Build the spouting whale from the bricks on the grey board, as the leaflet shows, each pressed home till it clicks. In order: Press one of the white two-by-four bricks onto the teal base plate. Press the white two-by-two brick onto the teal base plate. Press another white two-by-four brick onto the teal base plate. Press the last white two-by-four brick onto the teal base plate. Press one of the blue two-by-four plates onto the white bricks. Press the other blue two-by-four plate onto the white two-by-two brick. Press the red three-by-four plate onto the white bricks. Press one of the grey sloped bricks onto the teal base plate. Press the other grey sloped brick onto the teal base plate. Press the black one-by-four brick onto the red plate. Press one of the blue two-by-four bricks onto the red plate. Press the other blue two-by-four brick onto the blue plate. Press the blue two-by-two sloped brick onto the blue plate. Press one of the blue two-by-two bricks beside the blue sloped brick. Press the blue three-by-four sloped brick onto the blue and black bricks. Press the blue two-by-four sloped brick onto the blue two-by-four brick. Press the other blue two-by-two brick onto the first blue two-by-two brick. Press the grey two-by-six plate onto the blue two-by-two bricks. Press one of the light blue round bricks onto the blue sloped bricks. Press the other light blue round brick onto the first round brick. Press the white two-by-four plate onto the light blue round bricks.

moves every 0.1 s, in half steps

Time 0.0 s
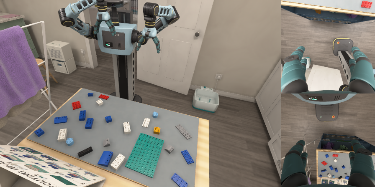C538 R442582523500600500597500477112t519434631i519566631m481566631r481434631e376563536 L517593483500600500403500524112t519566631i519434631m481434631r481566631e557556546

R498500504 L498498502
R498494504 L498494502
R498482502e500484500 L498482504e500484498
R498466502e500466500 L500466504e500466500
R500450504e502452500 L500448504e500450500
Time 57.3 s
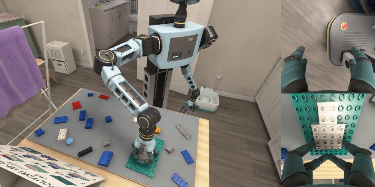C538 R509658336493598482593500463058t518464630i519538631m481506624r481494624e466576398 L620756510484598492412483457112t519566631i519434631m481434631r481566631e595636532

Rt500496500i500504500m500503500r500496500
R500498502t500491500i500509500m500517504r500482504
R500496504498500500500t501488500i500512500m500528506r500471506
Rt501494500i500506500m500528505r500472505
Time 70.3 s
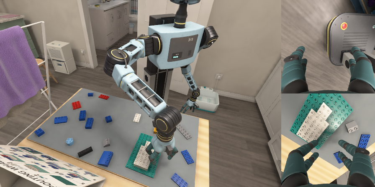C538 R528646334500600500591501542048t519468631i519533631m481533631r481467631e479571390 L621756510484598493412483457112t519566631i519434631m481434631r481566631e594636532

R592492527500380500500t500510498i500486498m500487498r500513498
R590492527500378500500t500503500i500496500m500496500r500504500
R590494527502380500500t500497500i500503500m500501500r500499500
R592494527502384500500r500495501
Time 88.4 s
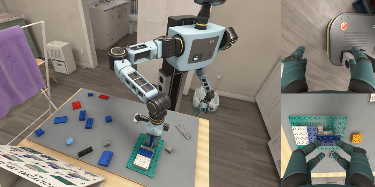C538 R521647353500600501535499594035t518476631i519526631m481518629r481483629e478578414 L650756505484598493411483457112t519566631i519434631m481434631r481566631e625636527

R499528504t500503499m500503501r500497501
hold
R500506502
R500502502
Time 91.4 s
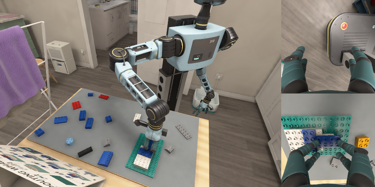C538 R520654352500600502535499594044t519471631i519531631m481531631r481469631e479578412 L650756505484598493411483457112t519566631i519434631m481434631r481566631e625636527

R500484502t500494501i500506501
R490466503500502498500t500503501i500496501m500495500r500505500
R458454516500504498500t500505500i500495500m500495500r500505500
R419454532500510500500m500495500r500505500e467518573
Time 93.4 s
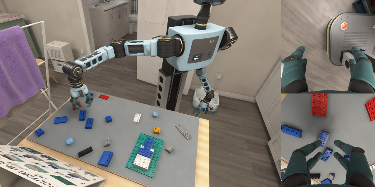C538 R427644405502600499583499556030t518477631i519523631m481522631r481477631e472587466 L650756505484598492411483457112t519566631i519434631m481434631r481566631e625636527

R403502589501518504500e498498498
R417506579501514504500
R437518562502510504500
R455528544
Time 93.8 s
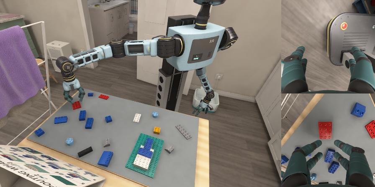C538 R410646420501600499588499547030t518477631i519523631m481522631r481477631e472586465 L650756505484598492411483457112t519566631i519434631m481434631r481566631e625636527

R473530526502504502500
R487526512
R497516504
R502508500
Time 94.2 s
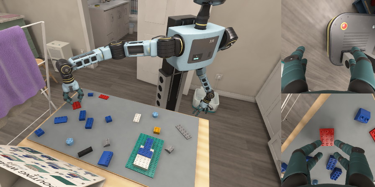C538 R408650422501600500589499546030t518477631i519523631m481522631r481477631e472588463 L650756505484598492411483457112t519566631i519434631m481434631r481566631e625636527

R502502500500500502500
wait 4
R504498498
R503498496
hold
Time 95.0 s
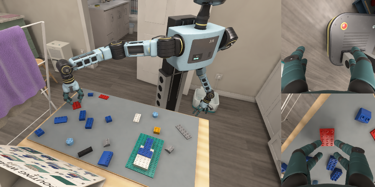C538 R408651422501600500589500546030t518477631i519523631m481522631r481477631e472588463 L650756505484598492411483457112t519566631i519434631m481434631r481566631e625636527

R504498498
hold
hold
hold
R502506498
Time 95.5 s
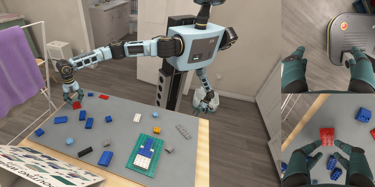C538 R408651422501600500589500546030t518477631i519523631m481522631r481477631e472588463 L650756505484598492411483457112t519566631i519434631m481434631r481566631e625636527

R501514496
R499520494500498502500
R499522494
R501526496
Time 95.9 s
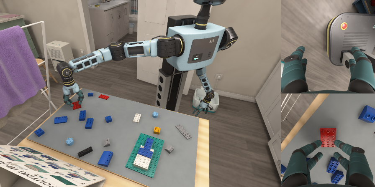C538 R407654421500600500588500547030t518477631i519523631m481522631r481477631e472589462 L650756505484598492411483457112t519566631i519434631m481434631r481566631e625636527

R502530498
R502528500
R502522500
R502512500
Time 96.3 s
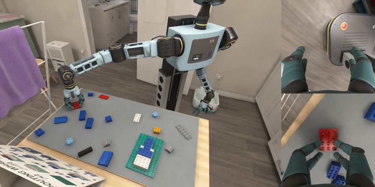C538 R407659421500600500588500547030t518477631i519523631m481522631r481477631e472591461 L650756505484598493411483457112t519566631i519434631m481434631r481566631e625636527

R504506499
hold
hold
R502498500
Rt500505500i500495500m500495500r500505500
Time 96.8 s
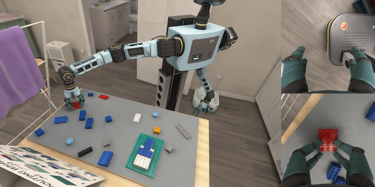C538 R407660421500600500588500547029t518477631i519523631m481522631r481477631e472591461 L650756505484598493411483457112t519566631i519434631m481434631r481566631e625636527

Rt500510500m500491500r500510500
Rt500504500i500495500m500496500r500505500
Rt500505500i500495500m500496500r500505500
Rt500499500i500494500m500497500r500504500
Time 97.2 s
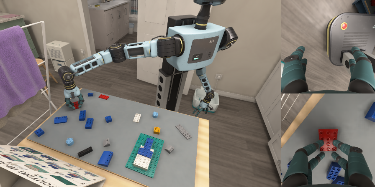C538 R407660421500600500588500547020t518482631i519519632m481516631r481484631e472591461 L650756505484598493411483457112t519566631i519434631m481434631r481566631e625636527

Rt500501500i500496500m500499500r500501500
Rt500504499i500494498m500496499r500504499
Rt500507497i500491496m500494497r500506497
hold
Rt500506498
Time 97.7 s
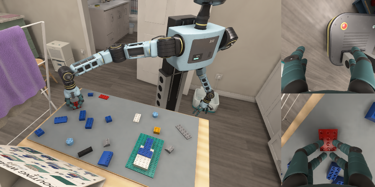C538 R407660421500600500588500547020t518482631i519518631m481510629r481490629e472591460 L650756505484598493411483457112t519566631i519434631m481434631r481566631e625636527

hold
Rm500499500
hold
R502496500
R502492500
R502484500
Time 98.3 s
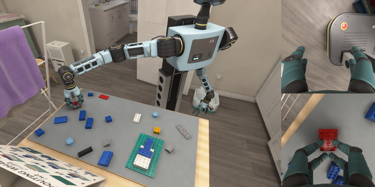C538 R407659421500600500588500547020t518482631i519518631m481509628r481491628e472591461 L650756505484598493411483457112t519566631i519434631m481434631r481566631e625636527

R504472499
R504456499
R507444495e500482512
R518444486500498500500e500488512
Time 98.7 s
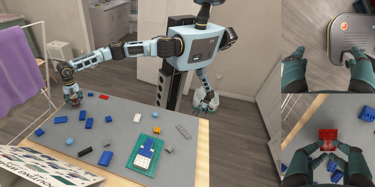C538 R408652421500600500588500547020t518482631i519518631m481509628r481491628e472588462 L650756505484598492411483457112t519566631i519434631m481434631r481566631e625636527

R533452474500496500500
R553464457500494500500
R571476440500492500500
R587484424500488498500
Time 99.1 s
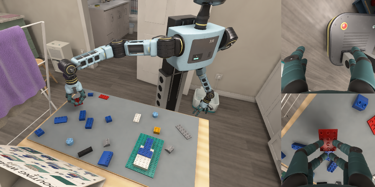C538 R415646415499600500587501550020t518482631i519518631m481509628r481491628e472587466 L650756505484598492411483457112t519566631i519434631m481434631r481566631e625636527

R598490415500484498500e500502498
R606494412500480498500e499506492
R607494410500478498500e495504480
R609494409500478498500e495504474
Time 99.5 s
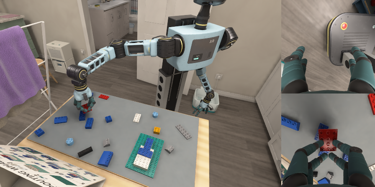C538 R434645398499600500580501560020t518482631i519518631m481509628r481491628e472587465 L650756505484598493411483457112t519566631i519434631m481434631r481566631e625636527

R609494407500478498500e491500461
R609494407500476498500e492504455
R607494408500474498500
R607494408498474498500
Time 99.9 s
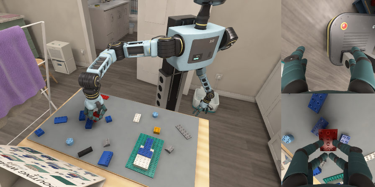C538 R452644382499600500571500571020t518482631i519518631m481509628r481491628e471587458 L650756505484598493411483457112t519566631i519434631m481434631r481566631e625636527

R607494410500474498500e493494430
R607494410500474498500e496494424
R608494412500474498500e500490419
R607492410498476498500e505486413
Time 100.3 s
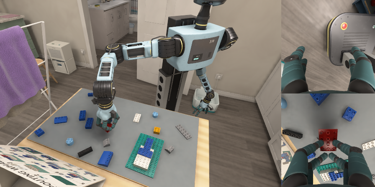C538 R470643367500600500559500581020t518482631i519518631m481509628r481491628e470585445 L650756505484598493411483457112t519566631i519434631m481434631r481566631e624636527

R608492412498476500500e510484408
R607492410498476500500e518480401
R606494412500476500500
R606494412500478498500
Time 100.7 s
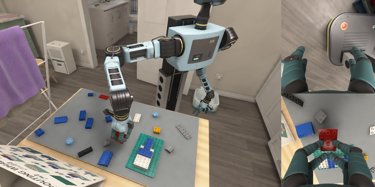C538 R488642351499600501547500588020t518482631i519518631m481509628r481491628e472582428 L650756505484598493411483457112t519566631i519434631m481434631r481566631e625636527

R606494412498480498500
R602494416498484498500
R595498421498486500500
R578508436498490500500
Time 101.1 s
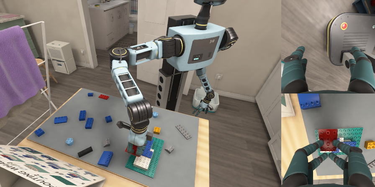C538 R505642337500600501538500593020t518482631i519518631m481509628r481491628e480577410 L650756505484598493411483457112t519566631i519434631m481434631r481566631e625636527

R562520450498492500500
R538532469
R522540481
R509538493
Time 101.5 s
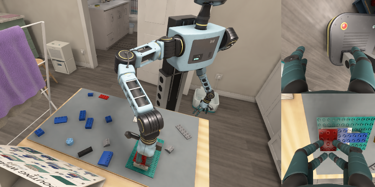C538 R512647331499600501536500593020t518482631i519518631m481509628r481491628e487576401 L650756505484598493411483457112t519566631i519434631m481434631r481566631e624636527

R504530499
R500516502
R500508502
hold
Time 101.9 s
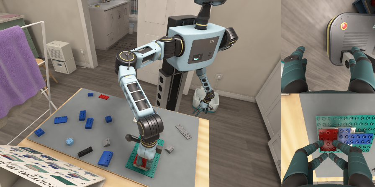C538 R512651331500600500536500593020t518482631i519518631m481509628r481491628e488577401 L650756505484598493411483457112t519566631i519434631m481434631r481566631e624636527

hold
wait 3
R501498504
R499498504
R499498504
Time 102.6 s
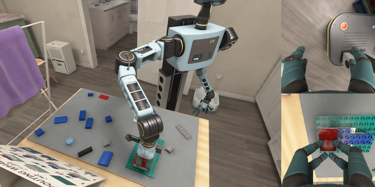C538 R512651331500600500536500593020t518482631i519518631m481509628r481491628e488577401 L650756505484598493411483457112t519566631i519434631m481434631r481566631e625636527

hold
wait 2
R502500504
R503500506
R503502508
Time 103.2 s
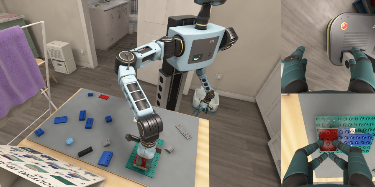C538 R512652331500600500536500593020t518482631i519518631m481509628r481491628e488577401 L650756505484598493411483457112t519566631i519434631m481434631r481566631e625636527

R503502508
R503504506
hold
R500504502
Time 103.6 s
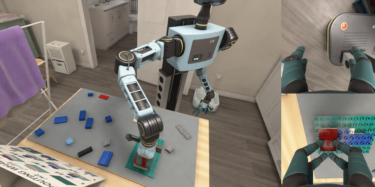C538 R512652332500600500536500593020t518482631i519518631m481509628r481491628e487577401 L650756505484598493411483457112t519566631i519434631m481434631r481566631e625636527

R500506502
R500514502
R500524502
R500532502
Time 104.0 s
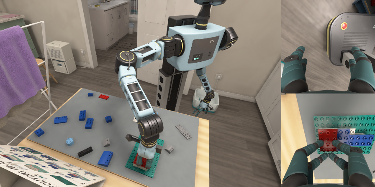C538 R513653332499600500536501593020t518482631i519518631m481509628r481491628e488577401 L650756505484598492411483457112t519566631i519434631m481434631r481566631e625636527

R500536500e505500491
R500540500
R498536498
R498536500
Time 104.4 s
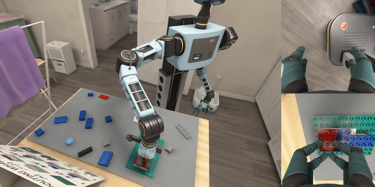C538 R513654332498600499536502593021t518481630i519517629m481509628r481491628e488577400 L650756506484598492411482457112t519566631i519434631m481434631r481566631e625636527

hold
R498536498
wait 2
R498518498i500492499
R498504498t500505500i500496500m500504501r500496501
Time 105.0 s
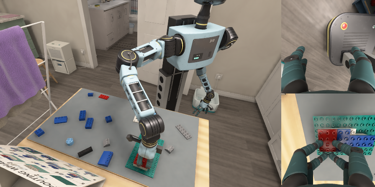C538 R513654332498600499536502593021t518481630i519517629m481509628r481491628e489577400 L650757506484598492411482457112t519566631i519434631m481434631r481566631e625636527

R498502498t500499500i500502501m500510502r500490502
R500502500t500495501i500506501m500514503r500486503
R500502502t500493501i500506501m500512502r500488502
R500498502500498498500t500493501i500506501
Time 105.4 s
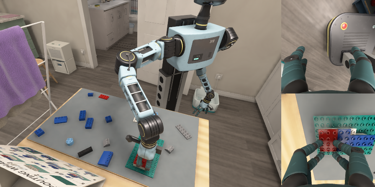C538 R513654332499600500536500593023t518480630i519519630m481519630r481481630e488577401 L650756505484598493411483457112t519566631i519434631m481434631r481566631e624636527

R502484504500496498500t500494500i500506501
R507464505500490498500t500494500i500508501m500505500r500495500
R520452518499458496500t500498500i500505500
R536450532499422494500i500502500
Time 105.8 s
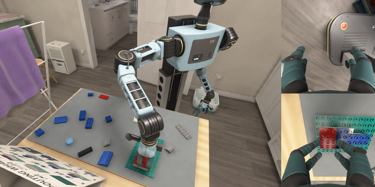C538 R513651332500600500532500595039t518472631i519527631m481525631r481475631e487576402 L650756505484598493411483457112t519566631i519434631m481434631r481566631e625636527

R543464539499392492500i500499500
R543476539501378490500
R541488535505372489500
R539492533507372491500
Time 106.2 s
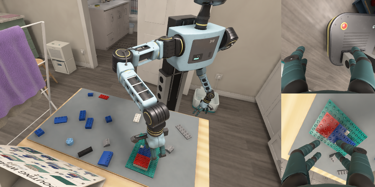C538 R521645339505600502461500592038t518473631i519527631m481527631r481473631e484576405 L650756505484598493411483457112t519566631i519434631m481434631r481566631e625636527

R538494531507372491500
R538494531509372493500e514492484 Le500500502
R536496530509370495500e520488479
R536496530510372497500
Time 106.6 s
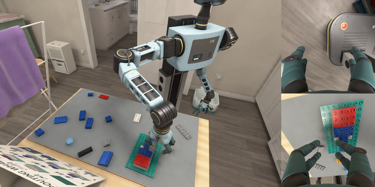C538 R527644344504599511408500539038t518473631i519527631m481527631r481473631e486575403 L650756505484598493411483457112t519566631i519434631m481434631r481566631e625636527

R538498531510374499500
R539498533510378501500
R538502531510390503500
R538506531508404503500
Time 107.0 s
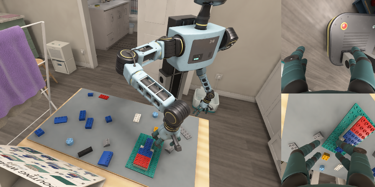C538 R533644349494598516406500467038t518473631i519527631m481527631r481473631e490574399 L650756505484598493411483457112t519566631i519434631m481434631r481566631e625636527

R534514528506422503500
R530522526504438501500
R521526520504462501500
R511524511502480500500
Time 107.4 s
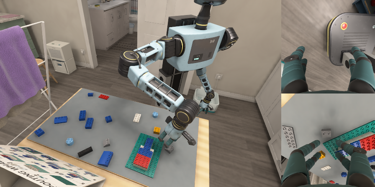C538 R538647353486598515425500434038t518473631i519527631m481527631r481473631e493575396 L650756505484598493411483457112t519566631i519434631m481434631r481566631e625636527

R505516505
R502508502
hold
R500500502
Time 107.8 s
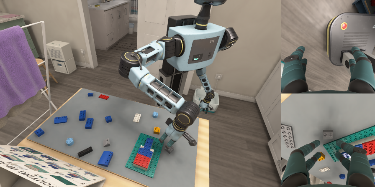C538 R539650354485598515428500430038t518473631i519527631m481527631r481473631e493575396 L650756505484598493411483457112t519566631i519434631m481434631r481566631e625636527

hold
hold
R502520504498502500500
R504538503
R502546504
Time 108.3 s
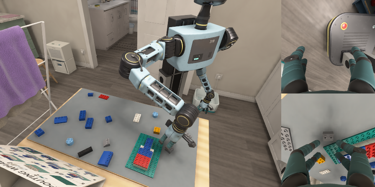C538 R539652354485598515428500431038t518473631i519527631m481527631r481473631e494576395 L650756505484598493411483457112t519566631i519434631m481434631r481566631e625636527

R502540502e509504491
R500528502e507502493
R500518502t500506500i500494500m500494500r500505500e505500493
R500510502t500502500i500497500m500497500r500503500
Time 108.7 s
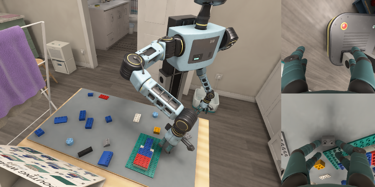C538 R539659354485598515428500431033t518476631i519525631m481525631r481475631e495577394 L650756505484598493411483457112t519566631i519434631m481434631r481566631e625636527

R500504502t500509498i500486497m500487497r500513497
Rt500505500i500495500m500495500r500504500
R500500502t500499500i500501500r500503500
Ri500501500m500498501r500502501
Rr500503501
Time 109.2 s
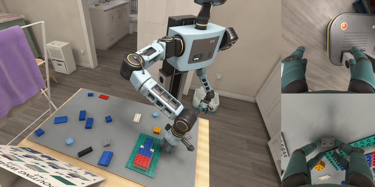C538 R539659354485598515428500431031t518476631i519523631m481519631r481481630e495577394 L650756505484598493411483457112t519566631i519434631m481434631r481566631e625636527

Rt500507498i500489497m500492497r500507498
Rt500516495i500477492m500481492r500518492
Rt500522492i500468485m500473486r500527486
Rm500479488r500521488
